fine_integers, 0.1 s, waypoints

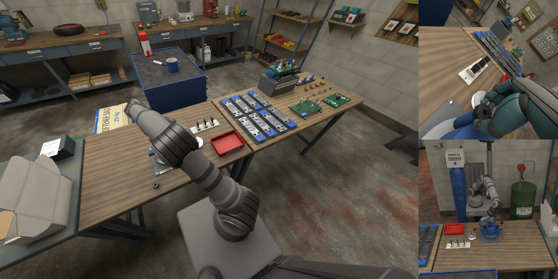R 527 82 130, 1 0 -100, 2 -100 0, 23, tips 13 20 104, 20 56 105, 5 56 105. Base. Camera 8 126 659, 56 -28 -78, -45 -89 0
52659,8235,12993,-31412,-266,-81,2302,1277,2017,10414,1961,5574,10515,473,5583,10469,0,0,0

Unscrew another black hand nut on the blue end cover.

52704,8306,13070,-29656,-10347,-76,852,1430,3601,10022,1883,4583,10335,504,4842,10293,-40,-79,-3
